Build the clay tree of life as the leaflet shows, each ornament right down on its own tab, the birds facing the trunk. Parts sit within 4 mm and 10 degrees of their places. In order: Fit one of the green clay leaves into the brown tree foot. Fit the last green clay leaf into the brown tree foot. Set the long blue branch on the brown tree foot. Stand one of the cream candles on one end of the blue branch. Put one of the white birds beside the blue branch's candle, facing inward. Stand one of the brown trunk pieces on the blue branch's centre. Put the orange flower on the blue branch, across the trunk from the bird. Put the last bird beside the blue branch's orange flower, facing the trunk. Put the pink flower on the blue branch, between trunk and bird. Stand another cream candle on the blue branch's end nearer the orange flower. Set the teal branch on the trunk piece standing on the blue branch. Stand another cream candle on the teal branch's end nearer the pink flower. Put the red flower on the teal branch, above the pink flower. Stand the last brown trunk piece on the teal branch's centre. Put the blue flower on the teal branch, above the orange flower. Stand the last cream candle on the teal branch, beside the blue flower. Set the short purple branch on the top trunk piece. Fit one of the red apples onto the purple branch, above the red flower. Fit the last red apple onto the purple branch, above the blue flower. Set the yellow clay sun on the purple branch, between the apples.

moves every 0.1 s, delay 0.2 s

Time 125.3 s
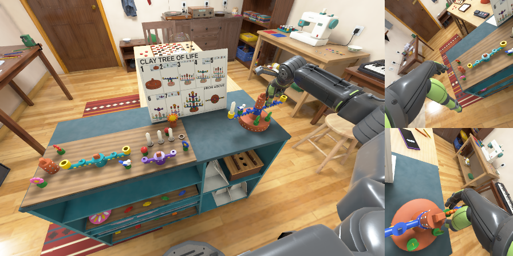C544 R589606403501600494532505595038t515521625i524574625m507574625r490540566l478539559e606558310 L378569286500600500531500405096t515512623i521394624m504394625r487393622l472396602e371553195

R481449489500494500500e499483502
R467466483500486500500e503491497
R457485479500478500500e505498495
R453499477500475500500e506500493
R452506476500475501500e504503497
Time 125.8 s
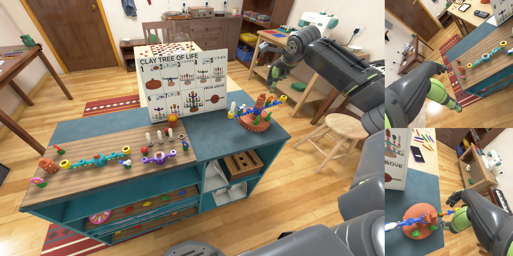C544 R581585399501600495521504598048t515515624i524578625m507579625r490540566l479539559e607552310 L378569286500600500531500405096t515512623i521394624m504394625r487393622l472396602e371553195

R451509476500475501500e502505498
R452510477500475501500e500505500
R452511477500475501500e498504502
R451511476500474501500
R451510476500474501500
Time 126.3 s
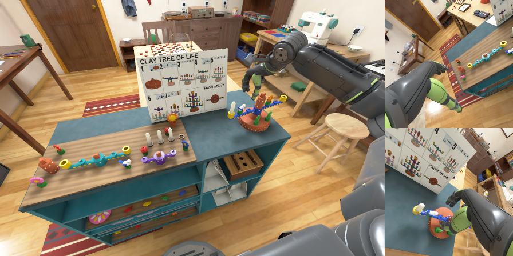C544 R552588385503600497470504595048t515515624i524578625m507579625r490540566l479539559e608554308 L378569286500600500531500405096t515512623i521394624m504394625r487393622l472396602e371553195

R452510476500475501500
R453510477500476501500
R452510477500475500500
R452510477500475501500
R452510477500475501500e481503515
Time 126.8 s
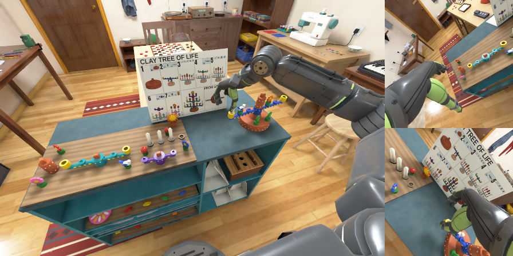C544 R529593373503600498433503574048t515515624i524578625m507579625r490540566l479539559e604557313 L378569286500600500531500405096t515512623i521394624m504394625r487393622l472396602e371553195

R453510477500475501500e476504517
R453509477500475501500e473508517
R453511476500475501500e470509517
R453510477500475501500
R454510477500476500500
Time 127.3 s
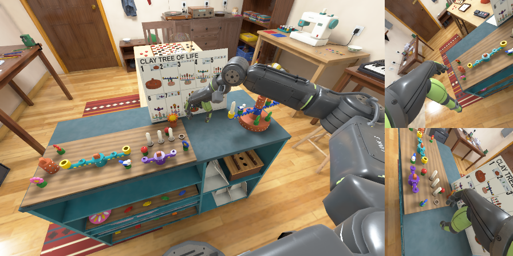C544 R502599361503600500406503535048t515515624i524578625m507579625r490540566l479539559e591560322 L378569286500600500531500405096t515512623i521394624m504394625r487393622l472396602e371553195

R453509476500476501500
R453510476500475501500
R453510476500475501500
R453510476500475501500e449505508
R454510476500475501500
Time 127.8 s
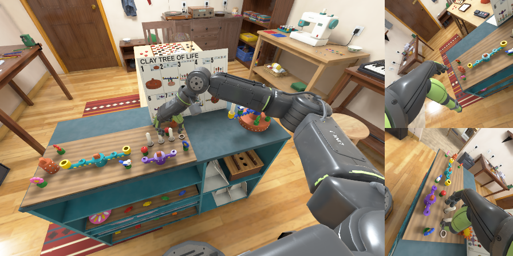C544 R477605348501600501401502489048t515515624i524578625m507579625r490540566l479539559e570565330 L378569286500600500531500405096t515512623i521394624m504394625r487393622l472396602e371553195

R454509477500475500500
R454510476500475500500
R458510478500477501500
R464510481500481501500
R473509486500486501500
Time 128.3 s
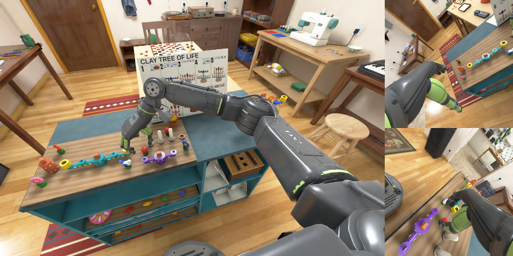C544 R451611335501600500417501444048t515515624i524578625m507579625r490540566l479539559e540568331 L378569286500600500531500405096t515512623i521394624m504394625r487393622l472396602e372553195

R483508490500490500500
R493504495
hold
hold
hold
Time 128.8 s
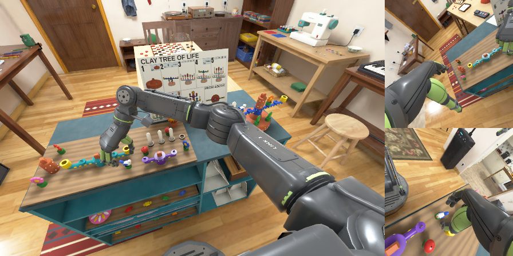C544 R438616328500600500433500426048t515515624i524578625m507579625r490540566l479539559e522570325 L379569286500600500531500405096t515512623i521394624m504394625r487393622l472396602e372553196

R501499500
hold
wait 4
R502499500
hold
hold
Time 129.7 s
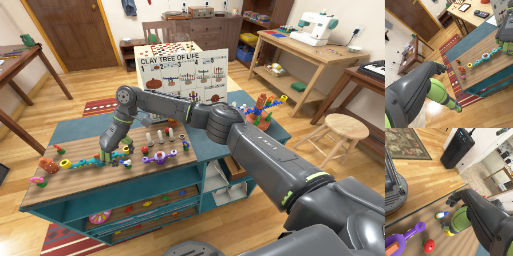C544 R438616328500600500432500426048t515515624i524578625m507579625r490540566l479539559e522570325 L379569286500600500531500405096t515512623i521394624m504394625r487393622l472396602e372553196

R502501499t500502500m499499500
R503513499t500504500i500499501
R503525499t500509499i500497500m500496499r500500498l500500499e501511497
R502527499t500503500i500499500m500499500r499500500l500499500e501511496
R501522500t500498500i500499500m500499500r500500501l500500501e498509496
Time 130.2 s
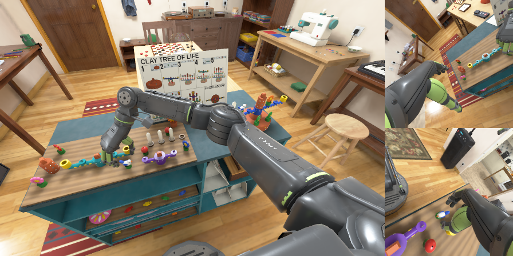C544 R438620328500600500432500426045t515518624i524578625m506578625r490540566l479539559e523573325 L379569286500600500531500405096t515512623i521394624m504394625r487393622l472396602e372553196

R501512499r500500501l500500501
R501503499
hold
hold
hold
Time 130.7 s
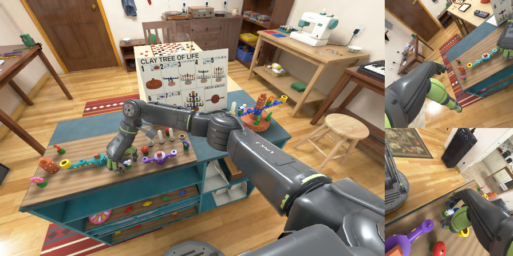C544 R438628328500600500432500426044t515518624i524577625m506576625r490540566l479539560e522575324 L379569286500600500531500405096t515512623i521394624m504394625r487393622l472396602e372553196

Rt500505500i500495500m500496500
hold
Rt500505500i500495500m500496500
Rt500504500i500495500m500496500
Rt500504500i500495500m500496500
Rt500504500i500495500m500496500
Rt500504500i500495500m500496500
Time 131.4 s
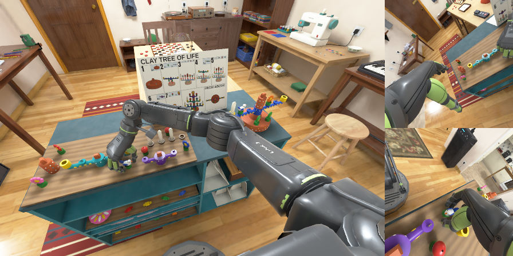C544 R438628328500600500432500426033t515523624i524570625m506571625r490540566l479539560e522575324 L379569286500600500531500405096t515512623i521394624m504394625r487393622l472396602e372553196

Rt500504500i500495500m500496500
Rt500504500i500495500m500496500
Rt500504500i500495500m500496500
Rt500504500i500494500m500496500
Rt500499500i500499500m500496500
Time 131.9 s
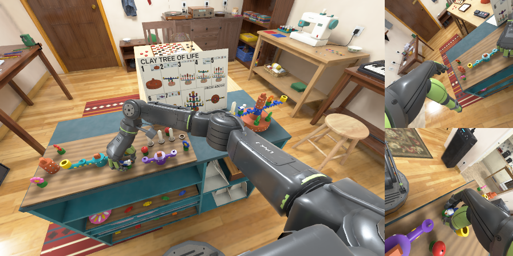C544 R438628328500600500432500426020t515529624i524562626m506565625r490540566l479539560e522575324 L379569286500600500531500405096t515512623i521394624m504394625r487393622l472396602e372553196

Rt500505499i499498499m500499500
Rt501512497i499496498m500497499r500500498l500500498
Rt501518494i499493497m500495497r500500497l501500497
Rm500494497r500500497
Ri499491497m500492496r500500497l501501497
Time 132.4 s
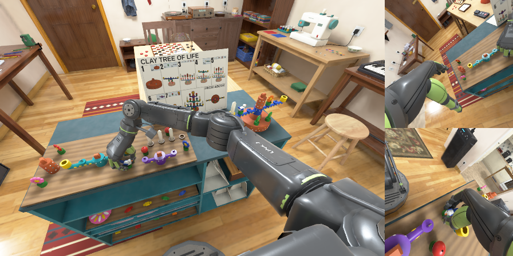C544 R438628328500600500432500426016t515530625i524560626m506563626r490540566l479539559e522575324 L379569286500600500531500405096t515512623i521394624m504394625r487393622l472396602e372553196

Rt502515496r500500497
Rr500500497l500500498
Ri498492498r500500497l500500498
hold
R502488500r500501497l500501498
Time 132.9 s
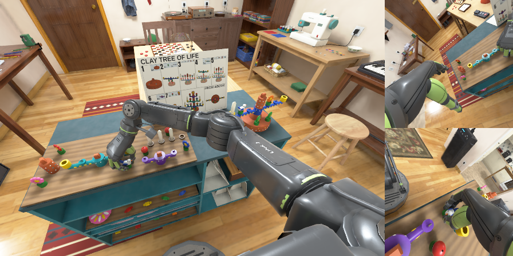C544 R438628328500600500432500426014t515532624i525559625m506563625r490540560l479540555e522575324 L379569286500600500531500405096t515512623i521394624m504394625r487393622l472396602e372553196

R504470500500501501500
R513458505500507501500
R529459512500516500500r500501499l500501498
R542466519500522500500e554485516
R549473523500525500500e561488511
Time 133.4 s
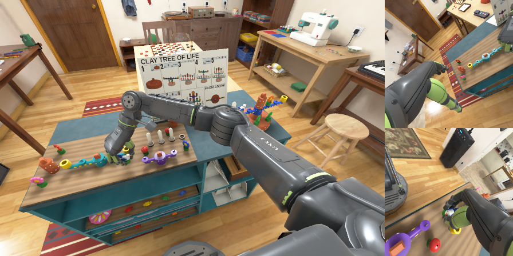C544 R442616330500600500427500432014t515532624i524559626m506563625r490541557l479541552e532570329 L379569286500600500531500405096t515512623i521394624m504394625r487393622l472396602e372553196

R551479523499525500500r499501499e560491505
R552483523499525500500e558491500
R552484524500525500500e555490496
R552484524500525500500e552490492
R552484523499524500500e550490488
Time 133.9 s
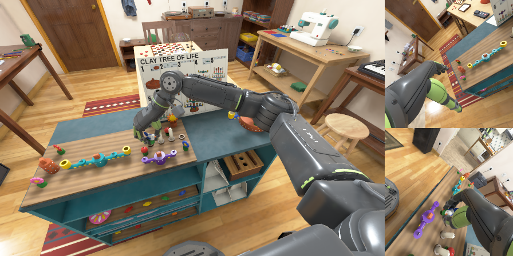C544 R465604342500600500405500467014t515532624i524559626m506563625r490542556l478542551e558565332 L379569286500600500531500405096t515512623i521394624m504394625r487393622l472396602e372553195

R552484524500524500500
R553485524500525500500
R553485524500525500500
R553484524500525500500
R552483524500525500500
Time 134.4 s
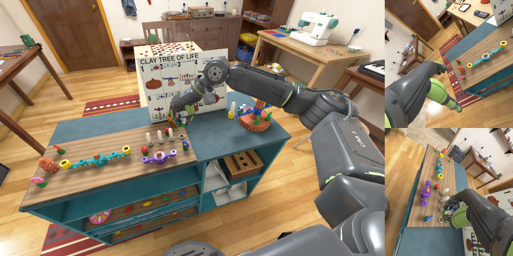C544 R496595357500600500402500519014t515532624i524559626m506563625r490542556l478542551e589559323 L378569286500600500531500405096t515512623i521394624m504394625r487393622l472396602e371553195

R552484524500525500500e529489480
R552485523500524500500
R552485523500524500500
R552485524499525500500
R552484524500525500500
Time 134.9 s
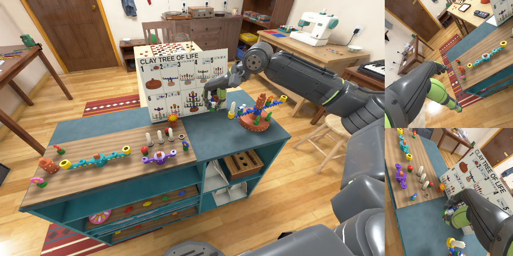C544 R521588369499600500418499557014t515532624i524559626m506563625r490542556l478542551e602555314 L378569286500600500531500405096t515512623i521394624m504394625r487393622l472396602e371553195

R552484524500525499500
R551485523500524499500
R551484524500525500500t503516495i498491497m500493498r500501500
R552484524500525500500e503492496
R552485523500525500500e500491500
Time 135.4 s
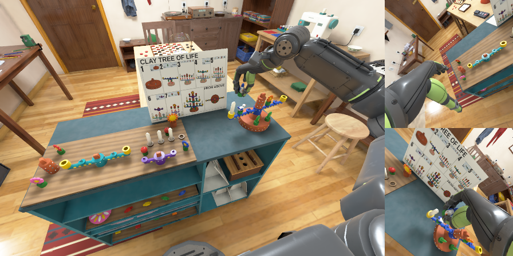C544 R549580383500600500453500588014t515532624i524559626m506563625r490542556l478542551e609553308 L378569286500600500531500405096t515512623i521394624m504394625r487393622l472396602e371553195

R552485524500525500500e497493503
R551485524500524499500e494493506
R551487524500524499500
R551491524500525499500
R548504522500522499500
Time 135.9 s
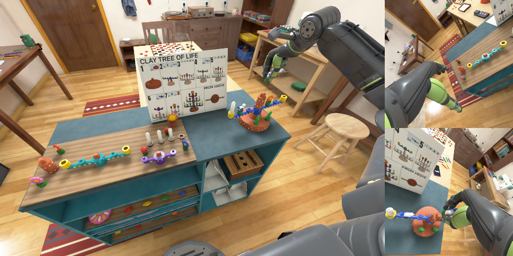C544 R577572397499600499498501600014t516532624i525559626m507563625r490543556l478542551e609549308 L378569286500600500531500405096t515512623i521394624m504394625r487393622l472396602e371553195

R541521520501517499500
R529538515501511499500
R513548507500505499500
R503547501
R499539499
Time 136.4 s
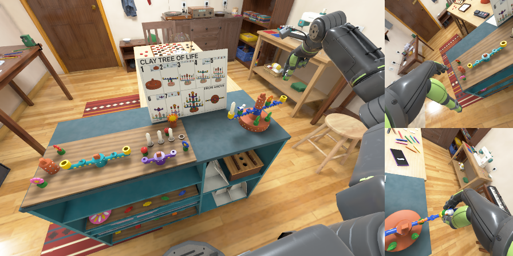C544 R601582408499600499534501594014t516532624i525559626m507563625r490543556l478542551e604552312 L378569286500600500531500405096t515512623i521394624m504394625r487393622l472396602e371553195

R499529499501500500500
R499519500e503503496
R499511499
R499506499 L500499499
R500503499
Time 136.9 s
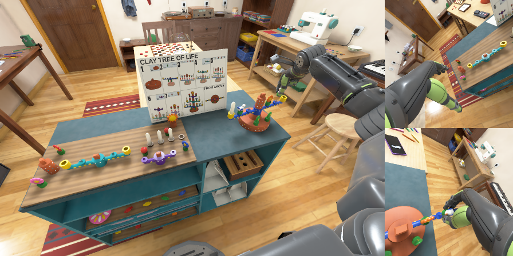C544 R601599409499600500535501594014t516532624i525559626m507563625r490543556l478542551e606556310 L378569286500600500531500405096t515512623i521394624m504394625r487393622l472396602e371553195

R500502500
R500501499
R500501499
R500500499
hold
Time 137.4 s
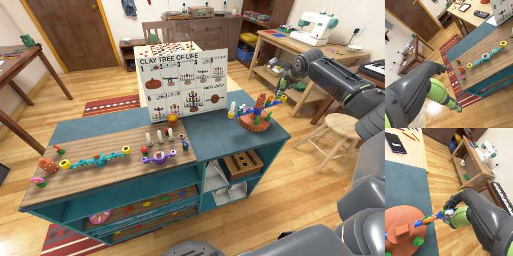C544 R601601409499600500535501594014t516532624i525559626m507563625r490543556l478542551e606557310 L378569286500600500531500405096t515512623i521394624m504394625r487393622l472396602e371553195

hold
R500499499
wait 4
R499499499
Rt501516495
hold
hold
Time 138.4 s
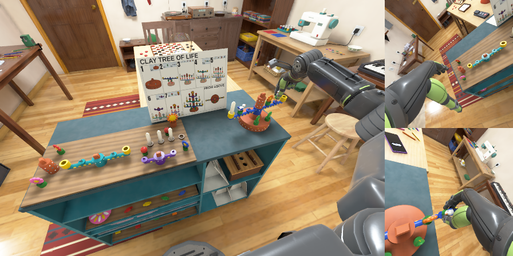C544 R601602408499600500535501594014t516532624i525559626m507563625r490543556l478542551e606557310 L378569286500600500531500405096t515512623i521394624m504394625r487393622l472396602e371553195

R499499499499500498500
R499500499498500496500
R498501500497500494500
R497501500496500493500
R497500500497500495500
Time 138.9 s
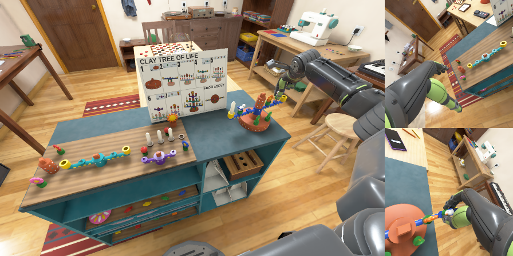C544 R601602408503600498535501594014t516532624i525559626m507563625r490543556l478542551e606557311 L378569286500600500531500405096t515512623i521394624m504394625r487393622l472396602e371553195

R500500499
R500501499
hold
R500501499
R500502499
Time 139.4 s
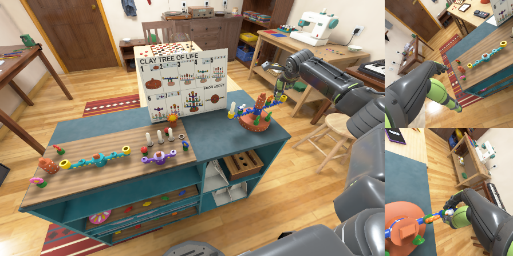C544 R600603408509599494535502594014t516532624i525559626m507563625r490543556l478542551e603557313 L378569286500600500531500405096t515512623i521394624m504394625r487393622l472396602e371553195

R500503499
R500502499
R500501499
hold
hold
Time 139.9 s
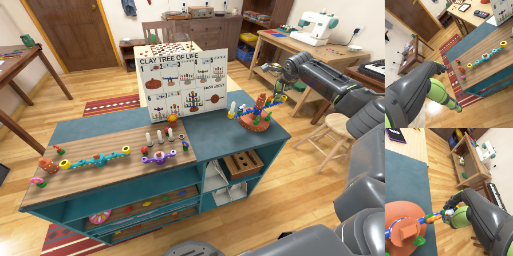C544 R600605408509599494535502594014t516532624i525559626m507563625r490543556l478542551e603557313 L378569286500600500531500405096t515512623i521394624m504394625r487393622l472396602e371553195

hold
R500500499
R500502499
R500504499
R500504499
R500502499
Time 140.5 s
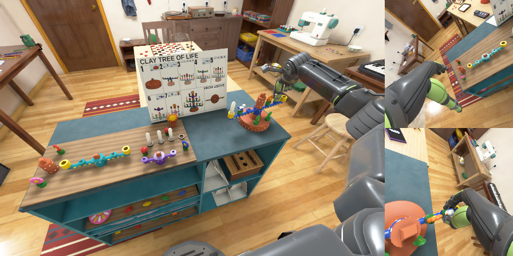C544 R600606408509599494535502594014t516532624i525559626m507563625r490543556l478542551e603558313 L378569286500600500531500405096t515512623i521394624m504394625r487393622l472396602e371553195

Rm499492497
hold
hold
R500500500t501509497i499495498m500495498
Rt500501500i500499500m501500500
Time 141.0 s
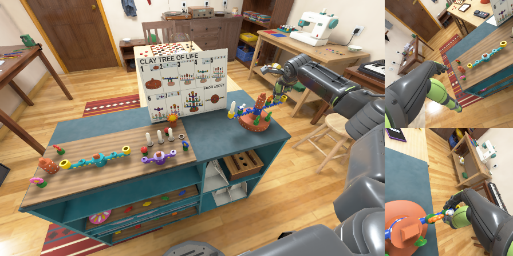C544 R600607408509599494535502594014t516532624i524559626m506563625r490543556l478542551e603558313 L378569286500600500531500405096t515512623i521394624m504394625r487393622l472396602e371553195

Rt500498500i500502500m501502500
Rt500496500i500504500m500504500
Rt500491500i500511500m500509500r500499502l500499501
Rt500488500i499515500m500512500l500499503
Rt500492500i499511500m500507500r500498506l501498506
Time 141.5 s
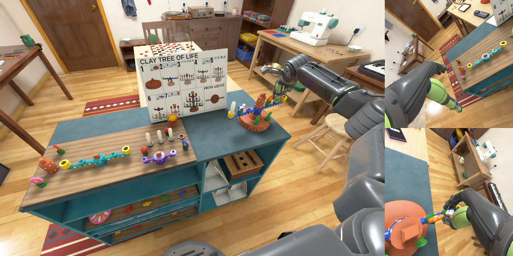C544 R600607409509599494535502594021t515528624i525562625m506566625r490543556l478542551e603558313 L378569286500600500531500405096t515512623i521394624m504394625r487393622l472396602e371553195

Rr500499504
Rl500499502
Rr500500502l500500502
Rr500500502
Rr500500502
Rr500500502l500500502
